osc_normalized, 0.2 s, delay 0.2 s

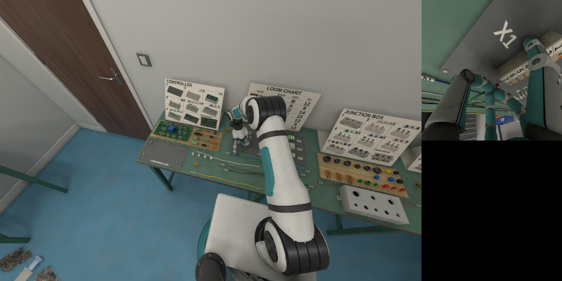R 600 131 886, -13 -38 -92, -11 -91 39, 3, tips 0 -9 132, 89 -29 145, 2 11 134, -8 6 131, -92 -30 144. Base. Camera 11 207 1760, 53 14 -83, 25 -97 0

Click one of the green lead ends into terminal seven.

[0.025, -0.003, 0.017, 0.000, -0.026, 0.018, 1.00, 0.000, 0.000, 0.000, 0.000, 0.000, 0.000, 0.000, 0.000, 0.000, 0.000, 0.000, 0.000, 0.000, 0.000, 0.000, 0.000, 0.000, 0.000]
